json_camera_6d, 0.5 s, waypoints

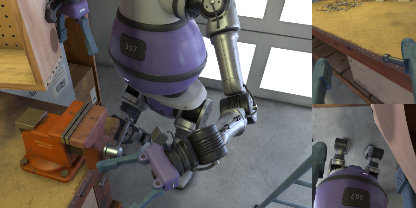R -210 -161 789, 0 74 67, -82 -38 42, 100. L -81 165 565, -89 39 -24, -46 -69 56, 100. Camera 1475, 0 -74 -67
{"right": {"position": [-0.210, -0.161, 0.789], "rotation": [-0.568, 0.550, -0.613, -0.823, -0.379, 0.423], "gripper": 0.100}, "left": {"position": [-0.081, 0.165, 0.565], "rotation": [-0.055, -0.611, -0.790, -0.455, -0.688, 0.565], "gripper": 0.100}}

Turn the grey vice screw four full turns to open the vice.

{"right": {"position": [-0.210, -0.160, 0.788], "rotation": [-0.568, 0.550, -0.612, -0.823, -0.380, 0.423], "gripper": 0.100}, "left": {"position": [-0.062, 0.172, 0.636], "rotation": [-0.059, -0.612, -0.789, -0.463, -0.683, 0.565], "gripper": 0.100}}
